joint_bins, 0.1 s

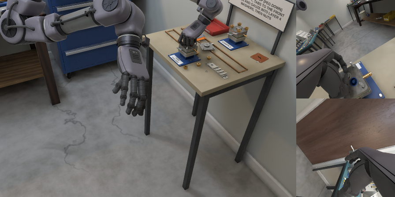R joints -17 26 135 159 94 -157, 339 -368 291, -13 -48 -87, 90 -42 10, 96, tips 15 -12 123, 26 105 124, 5 106 125, -16 106 122, -40 102 103. L joints -12 20 92 50 -101 -116, 218 323 75, -8 4 -100, 47 88 0, 3, tips 15 -33 108, 22 -57 110, 5 -45 63, -12 -43 56, -28 -41 51. Torso joints 734. Base. Camera 670 -828 797, -37 65 -66, 85 52 3

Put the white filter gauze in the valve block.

128 128 128 128 128 128 255 128 128 128 128 128 128 128 128 128 128 128 128 128 128 128 128 128 128 128 128 128 1 128 128 128 128 128 128 128 128 128 128 128 128 128 128 128 128 128 128 128
